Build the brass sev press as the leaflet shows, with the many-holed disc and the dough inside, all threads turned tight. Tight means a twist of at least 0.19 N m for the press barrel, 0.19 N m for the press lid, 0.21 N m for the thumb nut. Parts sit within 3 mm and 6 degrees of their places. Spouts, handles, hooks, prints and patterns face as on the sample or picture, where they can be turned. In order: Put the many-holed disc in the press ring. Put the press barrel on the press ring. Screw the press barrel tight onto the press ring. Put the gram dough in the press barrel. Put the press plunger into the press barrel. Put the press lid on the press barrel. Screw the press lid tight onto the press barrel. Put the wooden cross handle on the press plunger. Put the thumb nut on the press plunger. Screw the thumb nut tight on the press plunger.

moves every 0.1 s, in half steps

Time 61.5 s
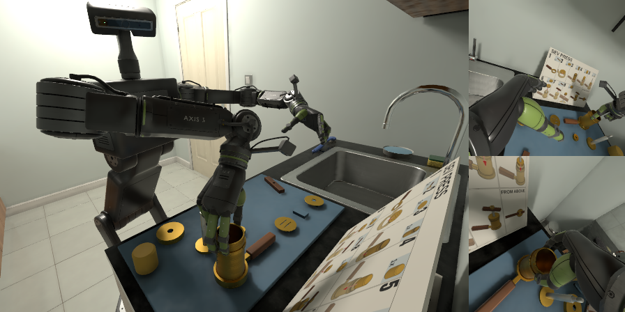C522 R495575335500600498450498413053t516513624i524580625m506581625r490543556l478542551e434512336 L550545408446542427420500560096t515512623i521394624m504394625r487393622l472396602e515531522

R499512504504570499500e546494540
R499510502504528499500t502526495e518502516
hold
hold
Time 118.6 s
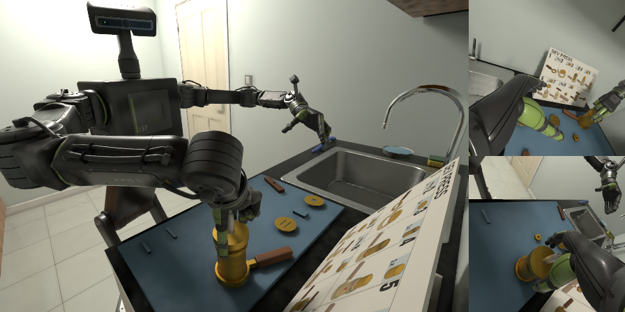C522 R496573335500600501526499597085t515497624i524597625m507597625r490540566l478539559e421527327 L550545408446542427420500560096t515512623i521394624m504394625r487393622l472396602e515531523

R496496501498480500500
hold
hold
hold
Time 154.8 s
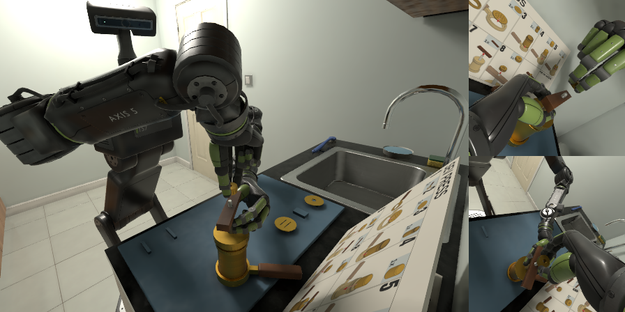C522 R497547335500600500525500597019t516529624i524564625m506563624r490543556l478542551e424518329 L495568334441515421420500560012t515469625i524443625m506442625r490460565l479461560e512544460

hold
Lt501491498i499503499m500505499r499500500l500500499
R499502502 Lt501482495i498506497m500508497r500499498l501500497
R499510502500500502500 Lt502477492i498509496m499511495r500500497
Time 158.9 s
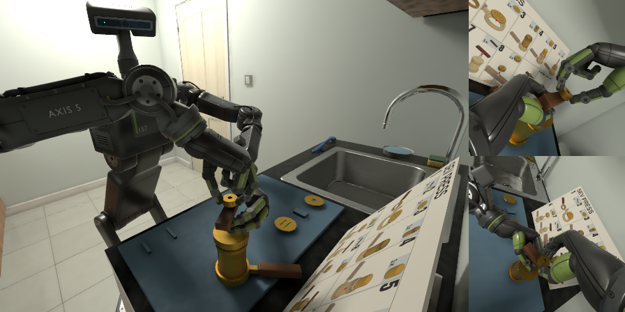C522 R496554336501600499600499500019t515529624i524564625m507564624r490543556l478542551e397518320 L494568334440515421420501560006t515466624i523446625m506445625r489457556l478459551e512544460

R497498505500592500500
R497498505498596500500
R497498507499602502500
R499498506499604502500
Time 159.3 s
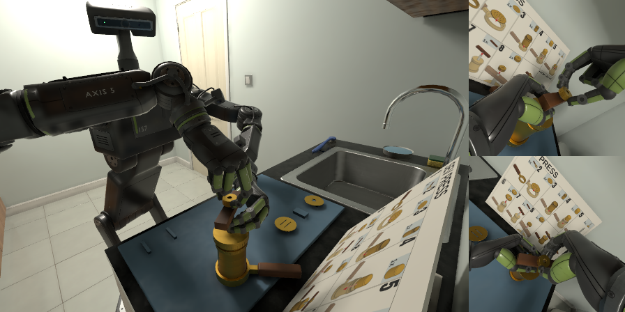C522 R496554336500600500582500442019t515529624i524564625m507564624r490543556l478542551e403515321 L494568334440515421420501560006t515466624i523446625m506445625r489457556l478459551e512544460

R499498506499606502500e589480530
R499498506499606502500
R499498506499604502500e591470546
R497498507499578502500e567462542 Lt501480492i499506497m499509495
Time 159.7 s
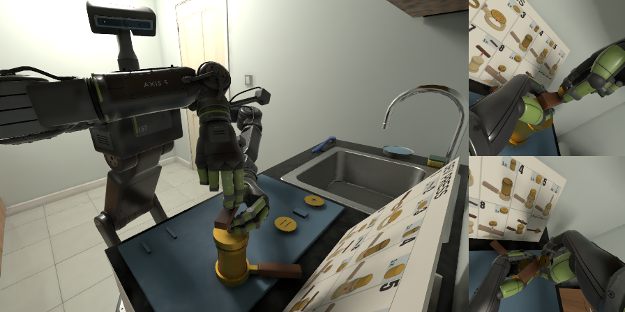C522 R496554336500600500511500401019t515529624i524564625m507563624r490543556l478542551e421510329 L494568334440515421420501560005t514466624i523446624m506445625r489457556l478459551e512544460

R497496507499538502500
hold
hold
Rt502513497i498492498m499493498
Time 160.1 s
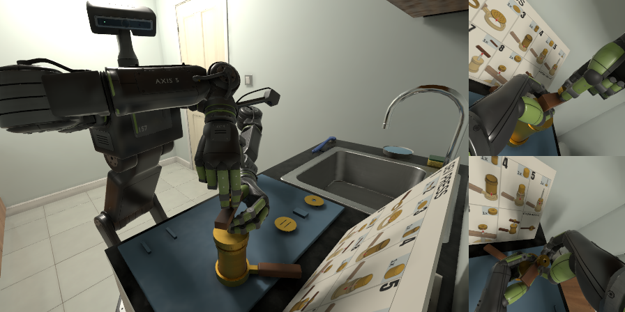C522 R496554336500600499502499400019t516529624i524564625m507563624r490543556l478542551e424507331 L494568334440515421420501560005t514466624i523446624m506445625r489457556l478459551e512544460

Rt500504499i499498499m500498499e505492505
Rt500499500i500501500m500501500
Rt500497500i500503500m501504500
Rt500494500i500505500m500505500r500500501
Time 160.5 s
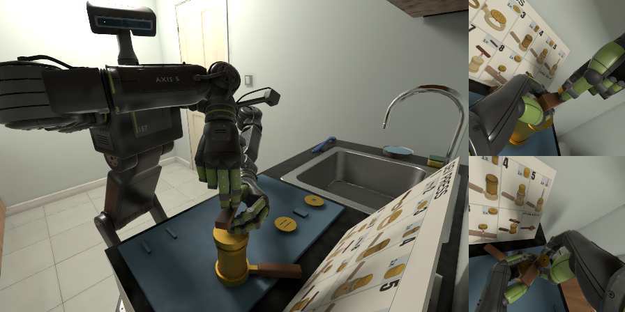C522 R496554337499600499502499400023t516528624i524567625m507566624r490543556l478542551e424506332 L494568334440515421420501560005t515466624i523446624m506445625r489457556l478459551e512544459

Rt499492500i500507500m500508500r500499502l500500503
Rt499494500i500507500m500507501r500498506l501498505
Rt500497500i500503500m500504501r500499504l501498506
Rr500499506l500498503
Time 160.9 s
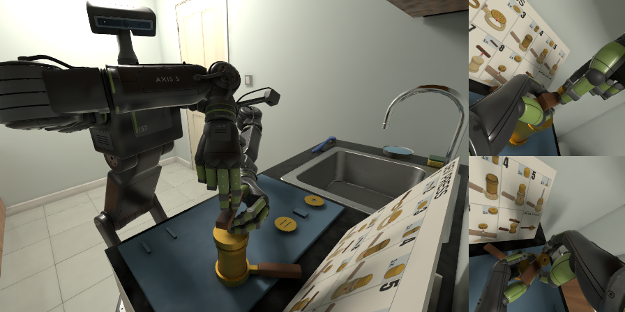C522 R496554337499600499502499400038t515521624i524574625m507574625r490541561l479540556e425506332 L494568334440515421420501560005t515466624i523446624m506445625r489457556l478459551e512544459

R499496504r500499505l500500502e503488505
R499494504500498500500i500499500l500500502e499484504
R499494502500484498500e489490496
R498498500500464500500r500500501
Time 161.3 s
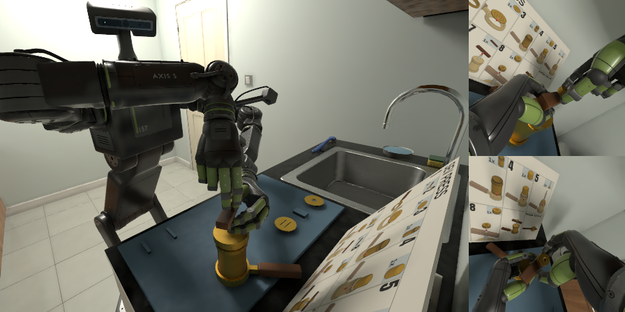C522 R496553337499600499507499400038t515520624i524573625m507573625r490540565l478540558e423503332 L495568334440515421420501560005t515465624i523446624m506445625r489457556l478459551e512544459

R498498500500438500500
R497498503501418498500l500499501
R497498503501408498500
R499498502500408498500
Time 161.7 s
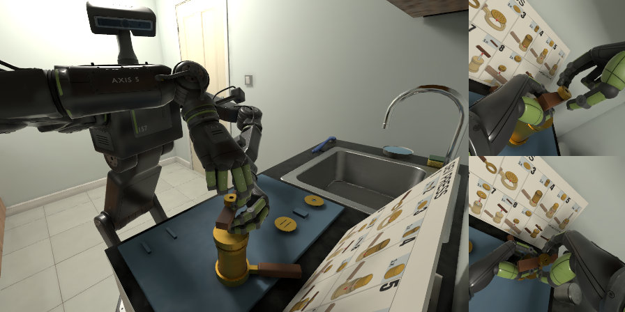C522 R496553337500600500565500424038t515520624i524573625m507573625r490540566l478539559e410506325 L494568334441515421420501560005t515465624i523446624m506445625r489457556l478459551e512544459

R499498502500408498500
R499498502502406500500
R499498502502406500500
R500496500501418498500
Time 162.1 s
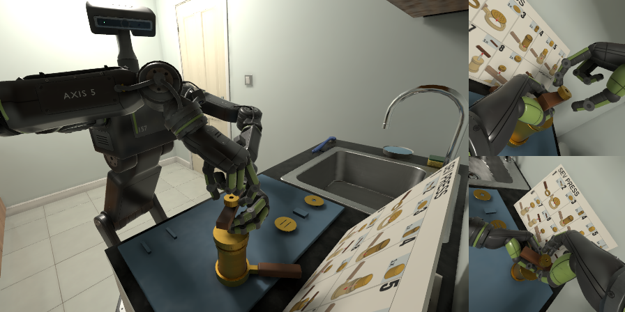C522 R496553337500600500598500482038t515520624i524573625m507573625r490540566l478539559e398512321 L494568333441515421420501560005t515465624i523446624m506445625r489457556l478459551e512544460

R500496502501450498500
Re500500500
R499498504
Lt500481493i499506498m500510494
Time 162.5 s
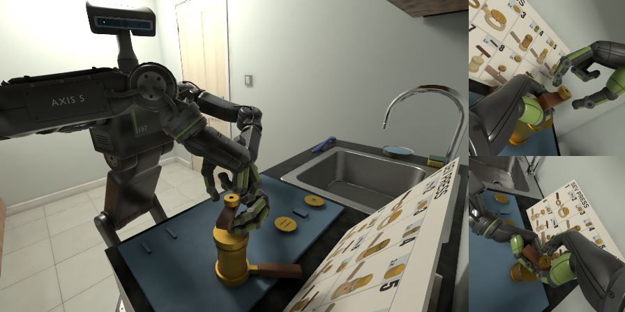C522 R496553337500600500600500496038t515520624i524573625m507573625r490540566l478539559e397513320 L495568333440515421420501560005t515465624i523446624m506445625r489457556l478459551e512544460

Rt500507500i500494500m500493500
R502500500t500512500i500489500m500488500
R504500499t500508500i500492500m500492500
Rt500505499i499499500m499498499l501500500
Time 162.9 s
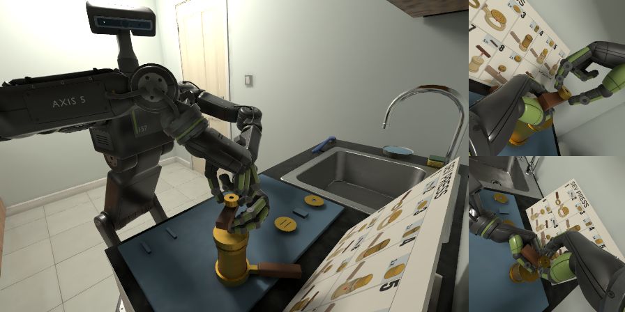C522 R497554336500600501600500496023t515527625i524565625m507565626r490540566l478539559e397513320 L495568333440515421420501560005t515465624i523446624m507445624r489457556l478459551e512544460

R499498504498500500500t501511496i499499498m499497497r500500497l501501498
Rt502519493i499495497m499493496
Ri499493498l501500497
Rt501518494i499492498m500491497r500500497l500500498 L497498503499500502500
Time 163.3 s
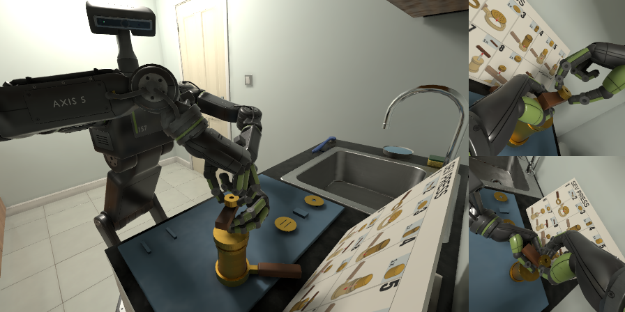C522 R497554336500600500600500496020t516530623i523565624m506566624r490540563l479540557e397513320 L495568333440515421420501560005t515465624i523446625m507445624r489457556l478459551e512544460

R501496504500504500500t501517495l500500498
R501496504500518500500r500500497l500500498
R500496502500536500500r500500497l500501498
R500496502500562500500t502518494l500501498
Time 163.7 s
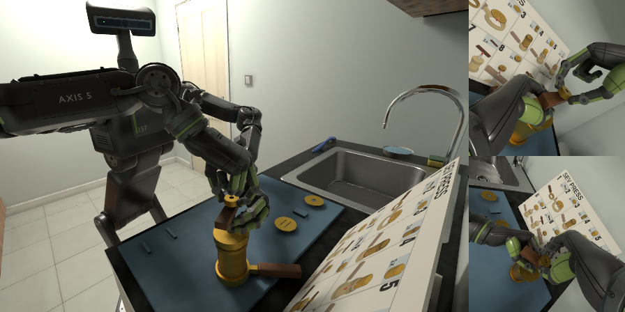C522 R497554336500600500598500483020t515530624i523564624m506565624r491540560l479540554e398512321 L495568333440514421420500560005t515465624i523446625m507445624r489457556l478459551e512545460

R501498504500582500500r500501497l500501498
R501498504498592500500e553474516
R499498502498592500500l500501498
R499496502500592500500r499501499
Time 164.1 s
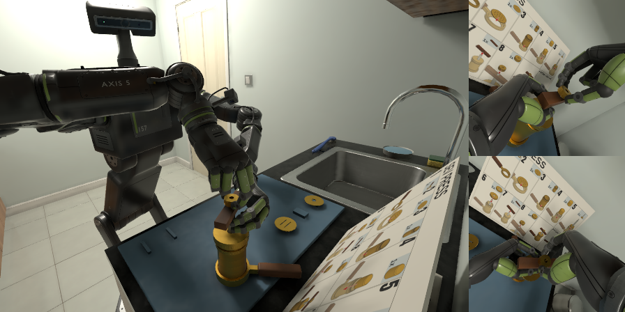C522 R497554336500600500563500422020t515530623i523564624m506565624r491541557l478541552e407508324 L495568333440514421420500560005t515465624i523445625m507445624r489457556l478459551e512545460

R499496502500594502500e578482533
R499498502500594502500t501515496i499494499m500493498r499501499
R499496504498586500500t501513496i499495499m500494498r500501499l500500499e571482541
R497496505498552500500t501512497i499496499m500495499r500502499
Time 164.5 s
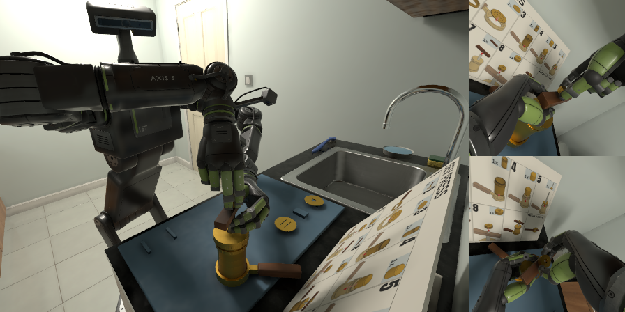C522 R497554336500600499504499400020t515530624i523565625m506565625r490542556l478542551e423504331 L495568334440514421420500561005t515466624i523446625m507445624r489457556l478459551e512545459

hold
Ri499495499
hold
Rt501508498i499496499m500496499
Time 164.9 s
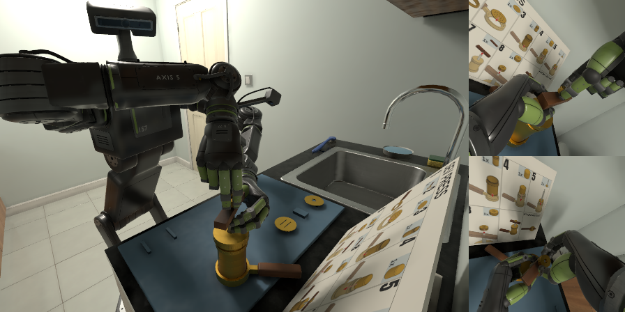C522 R497554336500600499502499400021t515530624i523565625m506566625r490543556l478542550e424504332 L494568334440515421420501560005t515466624i523446625m507445624r489457556l478459551e512545460

Rt500502500i500499500m500499500
Rt500499500i500501500m500501500
R497496505t500497500i500504500m500504500e503494503
R499494504502498500500t500494500i500506500m500506500e499484504
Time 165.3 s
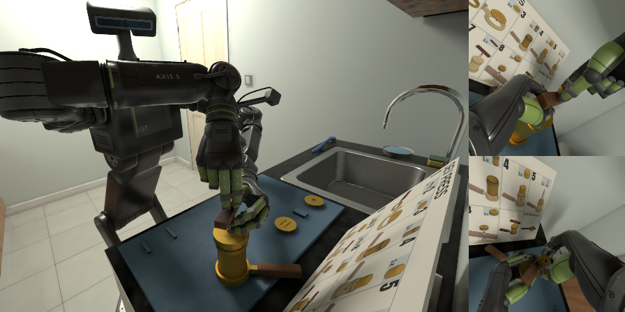C522 R497554337500600500502500400026t515527624i524568625m506568625r490543556l478542550e424503332 L494568334440515421420501560005t515466624i523446625m507445624r489457556l478459551e512545460

R499494504500484500500t500493500i500508500m500506500r500499502l500499501e487482499
R499496502500464500500i500505500r500498506l501498505
R499498502500438500500i500502500r500498504l500498504 Li500505498m499511494
R498498500500418500500r500498507l501499506
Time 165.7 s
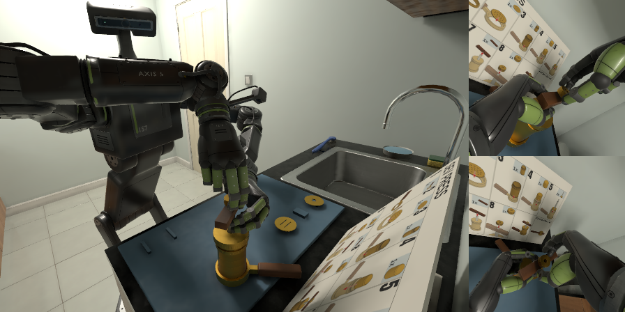C522 R497553337499600500536500407037t515521624i524574625m506573625r490541560l478540555e418501330 L495568334440515421420500560005t515466624i524446625m507445624r489457556l478459551e512545459

R496498501500408500500
R499498502501408498500r500499505l501500504
R499498502501408498500r500500502
R499498502500408498500
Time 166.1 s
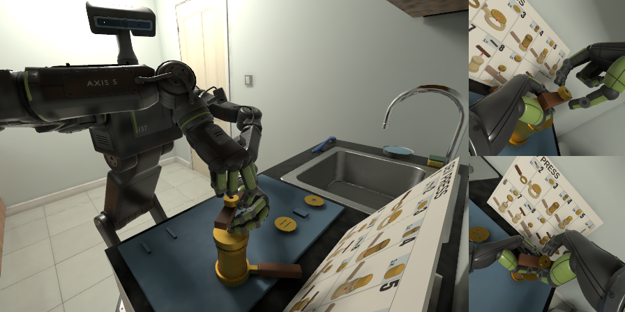C522 R497553337500600500586500450037t515521624i523573625m506573625r490540565l479539559e404507323 L495568333440515421420500560005t515466624i524446624m507445624r489457556l478459551e512545460

R499496502500408498500r500500501e460524487
R499498502500416500500
R500496502501448498500
hold
